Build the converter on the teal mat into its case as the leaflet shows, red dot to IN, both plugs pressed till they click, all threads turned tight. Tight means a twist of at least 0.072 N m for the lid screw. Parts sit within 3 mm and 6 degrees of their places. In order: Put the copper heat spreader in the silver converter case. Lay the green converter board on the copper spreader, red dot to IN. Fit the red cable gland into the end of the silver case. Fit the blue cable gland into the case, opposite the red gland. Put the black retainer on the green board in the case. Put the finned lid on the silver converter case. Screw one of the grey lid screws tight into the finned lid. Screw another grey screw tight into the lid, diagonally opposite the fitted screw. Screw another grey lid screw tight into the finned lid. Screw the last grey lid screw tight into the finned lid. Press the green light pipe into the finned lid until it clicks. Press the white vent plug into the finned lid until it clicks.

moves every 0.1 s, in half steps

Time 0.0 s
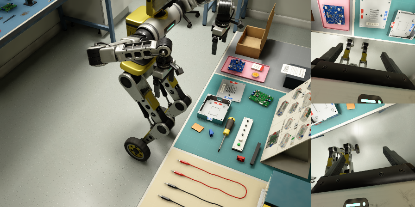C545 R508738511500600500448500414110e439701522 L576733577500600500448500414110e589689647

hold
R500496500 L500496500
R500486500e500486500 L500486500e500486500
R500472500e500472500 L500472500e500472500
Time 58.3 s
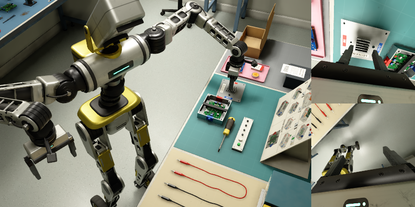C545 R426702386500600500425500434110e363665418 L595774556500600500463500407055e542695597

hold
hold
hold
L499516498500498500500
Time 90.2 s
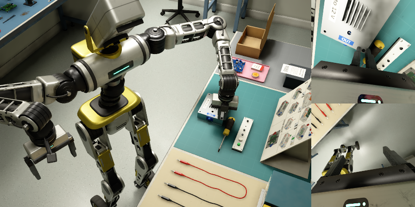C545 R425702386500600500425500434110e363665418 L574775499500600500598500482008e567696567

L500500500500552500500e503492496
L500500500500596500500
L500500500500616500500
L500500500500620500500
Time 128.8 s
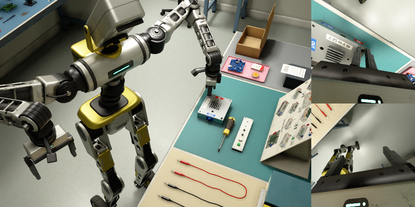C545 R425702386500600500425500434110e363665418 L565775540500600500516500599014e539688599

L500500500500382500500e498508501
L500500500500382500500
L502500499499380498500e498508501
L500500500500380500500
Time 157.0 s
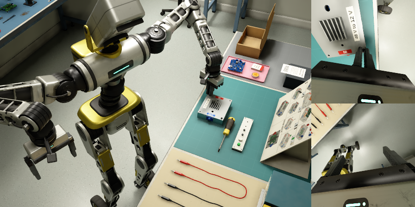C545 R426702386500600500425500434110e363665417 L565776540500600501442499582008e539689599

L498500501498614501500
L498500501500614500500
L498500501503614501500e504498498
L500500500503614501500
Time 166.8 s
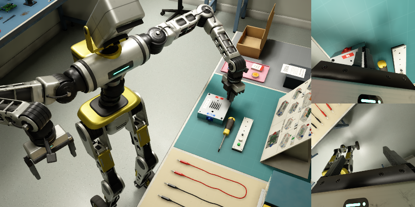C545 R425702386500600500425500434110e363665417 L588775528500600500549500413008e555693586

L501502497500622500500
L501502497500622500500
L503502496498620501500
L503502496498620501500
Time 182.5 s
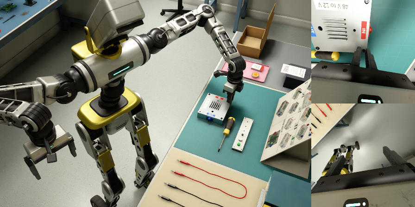C545 R425702386500600500425500434110e363665418 L589776528500600500550500587015e555692585

L500500500500380500500
L500500500500380500500
L500500500500380500500
L500500500500380500500
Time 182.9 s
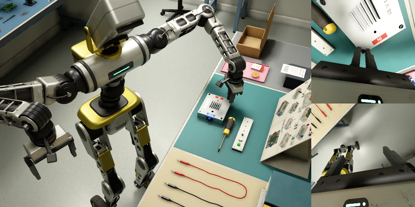C545 R425702386500600500425500434110e363665418 L589776528500600500475500597015e555692585

L500500500500380500500
L500500500500380500500
L500500500500380500500
L500500500500380500500
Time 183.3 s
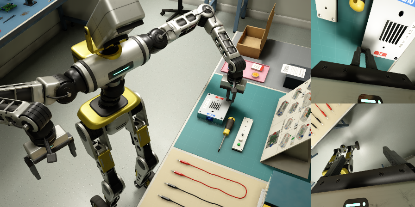C545 R425702386500600500425500434110e363665418 L589776528500600500409500541015e555692585

L500500500500380500500
L500500500500380500500
L500500500498378501500
L500500500498378501500
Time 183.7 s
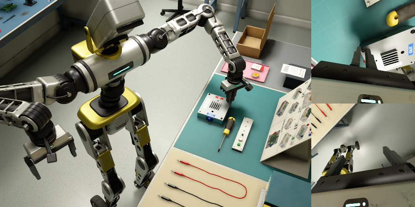C545 R425702386500600500425500434110e363665418 L589776528500600500417500444015e555692585

L500500500500380500500
L500500500500380500500
L500500500500380500500
L500500500500380500500
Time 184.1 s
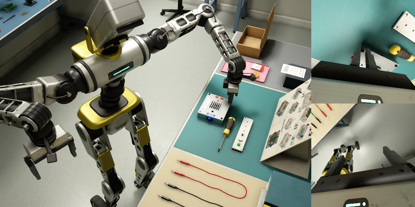C545 R426702386500600500425500434110e363665418 L589776528500600500481500402015e555692585

L500500500500380500500
L500500500498380501500
L500500500498380501500
L500500500500380500500
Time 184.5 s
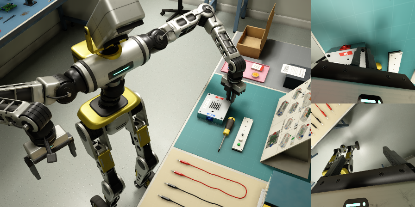C545 R425702386500600500425500434110e363665418 L589776528500600500573500431015e555691585

L500500500500378500500
L500500500500380500500
L500500500500388500500
L500500500500430500500
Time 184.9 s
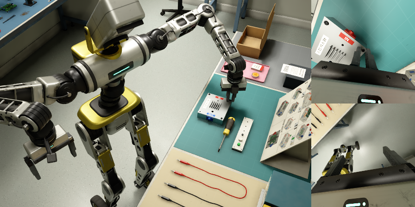C545 R425702386500600500425500434110e363665418 L589776528500600500599500512015e555691585

L500500500500474500500
hold
hold
L500500500500502500485
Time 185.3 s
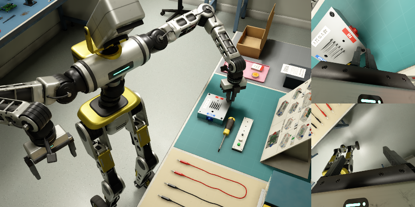C545 R425702386500600500425500434110e363665418 L589776528500600500597500523015e555691585

L500500500500510500500
L500500500500552500500
L500500500500596500500
L500500500500616500500
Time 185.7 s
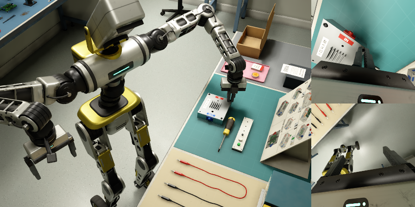C545 R425702386500600500425500434110e363665418 L588776528500600500599500486008e555691585

L500500500500620500500
L502500499500620500500
L502500499500620500500
L502500499500620500500
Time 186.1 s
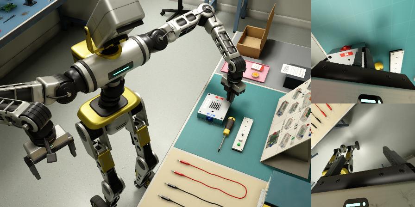C545 R425702386500600500425500434110e363665418 L588776528500600500561500420008e555691585

L502500499500620500500
L502500499499620498500
L504500498499622498500
L504500498500622500500
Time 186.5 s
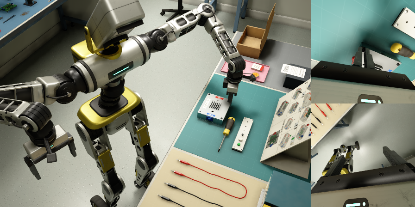C545 R425702386500600500425500434110e363665418 L588776528500600500465500406008e555691585

L503500496500620500500
L503500496499620498500
L503500496497620499500
L503500496498620501500
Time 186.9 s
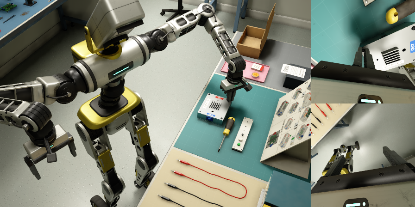C545 R425702386500600500425500434110e363665418 L588776529500600500405500469008e555691585

L500500496500620500500
L500500496499622498500
L500500496497622499500
L500500496498620501500
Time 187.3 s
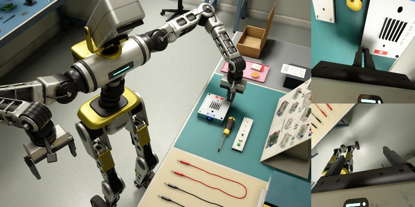C545 R426702386500600500425500434110e363665418 L589776528500600500411500546008e555691585

L500500496500620500500
L498500496500620500500
L498500496498620501500
L498500496498622501500
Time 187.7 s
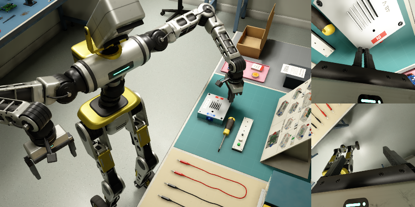C545 R426702386500600500425500434110e363665418 L589776528500600500491500600008e555691585

L499500498500622500500
L499500498500620500500
L499500498500612500500
L499500498500570500500
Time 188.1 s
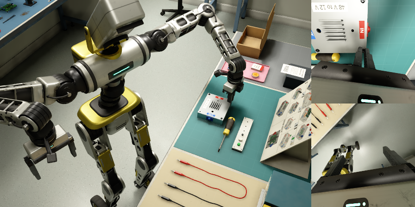C545 R425702386500600500425500434110e363665418 L589776528500600500571500571008e556691585

L500500500500526500500
hold
hold
L500500500500498500510
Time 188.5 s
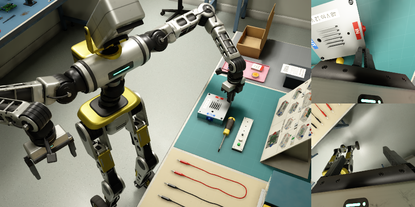C545 R425702386500600500425500434110e363665418 L589776528500600500578500562008e556691585

L500500500500490500507
L500500500498448501500
L500500500498404501500
L500500500500384500500
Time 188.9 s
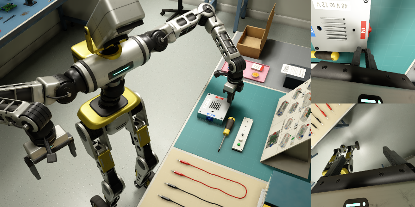C545 R425702386500600500425500434110e363665418 L589776528500600500550500586015e555690585

L500500500500380500500
L498500501500380500500
L498500501500380500500
L500500500500380500500
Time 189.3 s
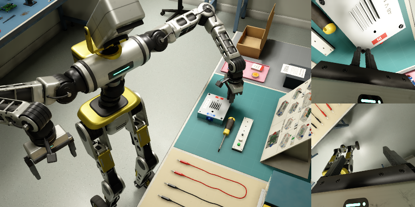C545 R425702386500600500425500434110e363665418 L589776528500600500464500593015e555690585

L502500499500380500500
L500500500500380500500
L500500500498380501500
L500500500498380501500
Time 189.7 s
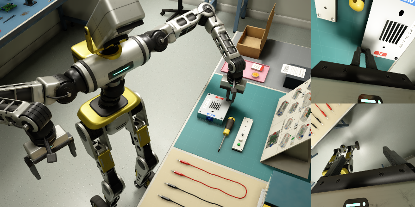C545 R426702386500600500425500434110e363665418 L589776528500600500405500531015e555690585

L500500500501378502500
L500500500501378502500
L500500500500380500500
L500500500500380500500
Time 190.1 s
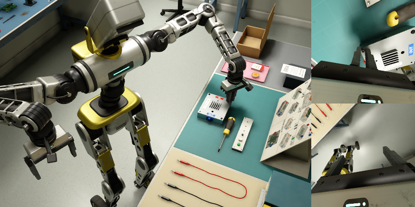C545 R426702386500600500425500434110e363665418 L589776528500600500417500444015e556690585

L500500500500380500500
L500500500500380500500
L500500500500380500500
L500500500500380500500
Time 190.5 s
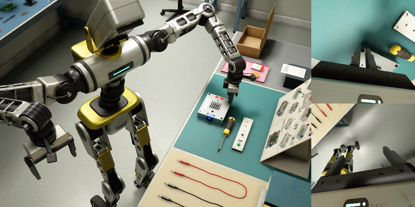C545 R426702386500600500425500434110e363665418 L589776528500600500480500402015e556690584

L500500500500380500500
L500500500500380500500
L500500500500378500500
L500500500500378500500
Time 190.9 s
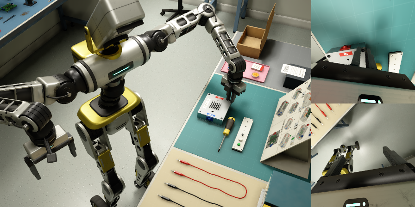C545 R425702386500600500425500434110e363665418 L589776528500600500573500431015e556690584

L500500500500380500500
L500500500500380500500
L500500500500388500500
L500500500500430500500
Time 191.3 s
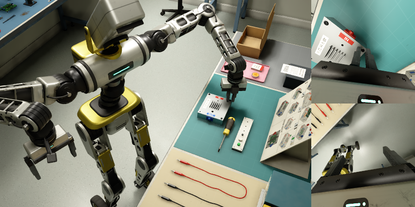C545 R425702386500600500425500434110e363665418 L589776528500600500599500512015e556690584

L500500500499474498500
hold
L498500501500500500500
L500500500500502500485
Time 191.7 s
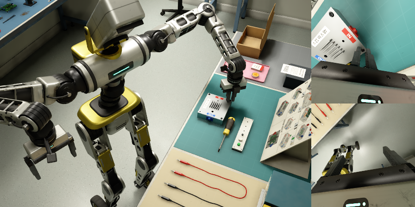C545 R425702386500600500425500434110e363665418 L589776528500600500597500523015e556690584

hold
L500500500500510500500
L500500500500552500500
L500500500500596500500
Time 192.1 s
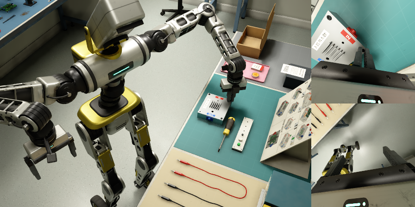C545 R425702386500600500425500434110e363665418 L589776528500600500600500507008e556690584

L500500500500616500500
L500500500500620500500
L502500499500620500500
L502500499500620500500
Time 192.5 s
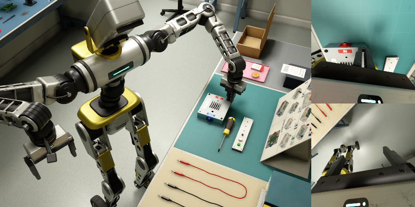C545 R425702386500600500425500434110e363665418 L588776528500600500569500427008e556690584

L502500499500620500500
L502500499500620500500
L502500499499620498500
L502500499499620498500
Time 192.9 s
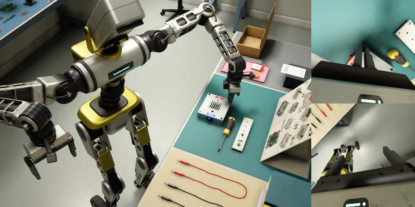C545 R425702386500600500425500434110e363665418 L588776528500600500487500401008e556690584

L501500497500622500500
L501500497500622500500
L501500497499620498500e499506503
L501500497499620498500
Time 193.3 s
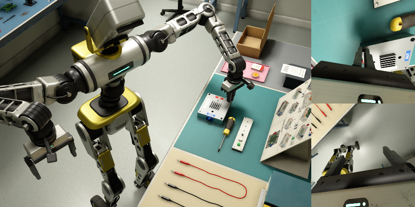C545 R426702386500600500425500434110e363665418 L588776528500600500414500449008e556690585

L501500497500620500500
L501500497500620500500
L501500497500622500500
L501500497498622501500
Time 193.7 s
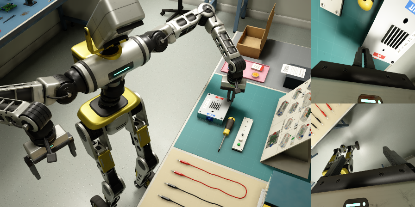C545 R425702386500600500425500434110e363665418 L589776528500600501406500535008e556690585

L501500497498620501500
L499500498500620500500
L499500498499620498500
L499500498500620500500
